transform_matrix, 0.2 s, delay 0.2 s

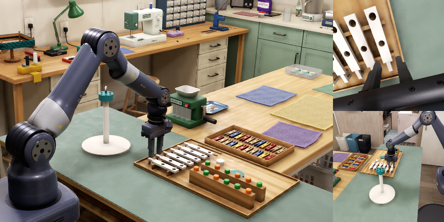R 575 -22 72, -1 1 -100, -100 1 1, 32. Base. Camera -689 -1161 869, 71 61 -35, 66 -75 4
matrix: -0.011 -1.000 -0.006 0.575 -1.000 0.011 0.007 -0.022 -0.007 0.006 -1.000 0.072; gripper: 0.032
base: 0.000 0.000 0.000

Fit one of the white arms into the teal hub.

matrix: -0.011 -1.000 -0.006 0.578 -1.000 0.011 0.007 -0.023 -0.007 0.006 -1.000 0.057
